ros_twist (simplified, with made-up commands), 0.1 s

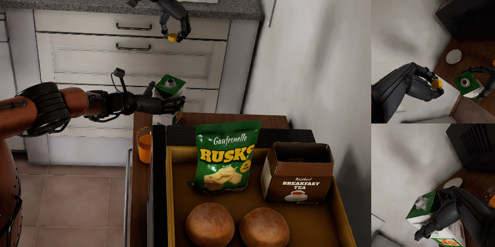R 562 344 1026, 58 81 -10, 80 -59 -11, 81, tips 7 -13 102, 19 88 104, 4 89 105, -10 88 102. L 566 389 1181, 1 -1 -100, -95 30 -1, 21, tips 13 -23 105, 17 -56 105, 4 -56 105, -11 -52 102. Camera 463 -847 2019, 10 73 -68, 99 -5 9

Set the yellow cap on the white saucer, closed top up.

right_twist: {linear: {x: 0.000, y: 0.000, z: 0.000}, angular: {x: 0.00, y: 0.00, z: 0.00}}
right_gripper: {position: 0.081}
right_thumb: {thumb_x: 0.009, thumb_y: 0.009, thumb_z: 0.001}
right_index: {index_x: 0.000, index_y: 0.000, index_z: 0.000}
right_middle: {middle_x: 0.000, middle_y: 0.000, middle_z: 0.000}
right_ring: {ring_x: 0.000, ring_y: 0.000, ring_z: 0.000}
left_twist: {linear: {x: 0.000, y: 0.000, z: 0.000}, angular: {x: 0.00, y: 0.00, z: 0.00}}
left_gripper: {position: 0.006}
left_thumb: {thumb_x: 0.000, thumb_y: 0.000, thumb_z: 0.000}
left_index: {index_x: 0.000, index_y: 0.000, index_z: 0.000}
left_middle: {middle_x: 0.000, middle_y: 0.000, middle_z: 0.000}
left_ring: {ring_x: 0.000, ring_y: 0.000, ring_z: 0.000}
